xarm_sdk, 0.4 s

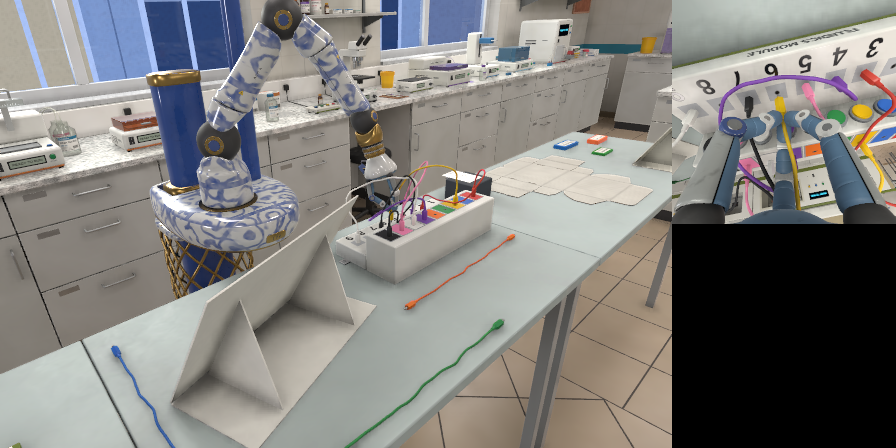R 342 355 110, 33 9 -94, 61 74 28, 3, tips 0 -11 146, 7 4 147, -7 4 147. Base. Camera 1109 -496 593, -69 58 -42, 66 75 -4
arm.set_servo_cartesian([342.3, 355.0, 110.3, 163.4, 11.1, 137.5])
arm.set_gripper_position(18)
arm.move_thumb(0.0, -11.0, 145.8)
arm.move_index(7.5, 4.5, 146.9)
arm.move_middle(-7.5, 4.5, 146.9)
base.move(0.0, 0.0, 0.0)

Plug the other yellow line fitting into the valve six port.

arm.set_servo_cartesian([348.3, 353.9, 97.6, 163.3, 11.1, 137.5])
arm.set_gripper_position(0)
arm.move_thumb(0.0, -5.8, 143.0)
arm.move_index(5.3, -0.3, 144.9)
arm.move_middle(-6.7, 3.9, 146.5)
